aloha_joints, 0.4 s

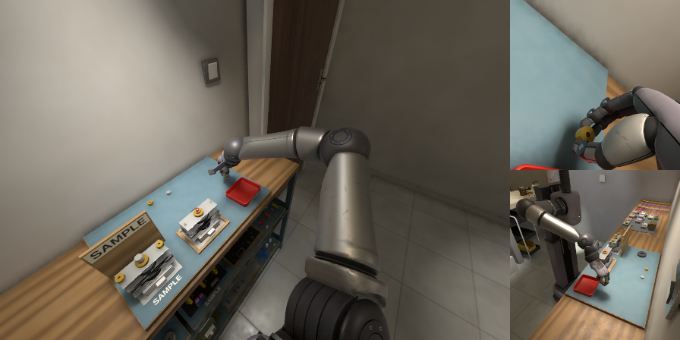R joints 134 57 28 94 82 39 -128, 568 -332 88, -1 0 -100, 97 -23 -1, 13, tips 13 26 105, 20 52 106, 6 52 105, -9 35 49. Torso joints 763. Base. Camera 112 -60 582, 54 -51 -67, -69 -73 0
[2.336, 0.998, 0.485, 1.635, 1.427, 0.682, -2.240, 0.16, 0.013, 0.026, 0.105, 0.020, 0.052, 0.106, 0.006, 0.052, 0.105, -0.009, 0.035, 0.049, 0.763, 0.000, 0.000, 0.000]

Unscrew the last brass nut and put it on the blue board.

[2.092, 0.890, 0.515, 1.347, 1.484, 0.577, -2.188, 0.00, 0.014, 0.034, 0.103, 0.020, 0.048, 0.105, 0.006, 0.050, 0.104, -0.009, 0.035, 0.050, 0.763, 0.000, 0.000, 0.000]
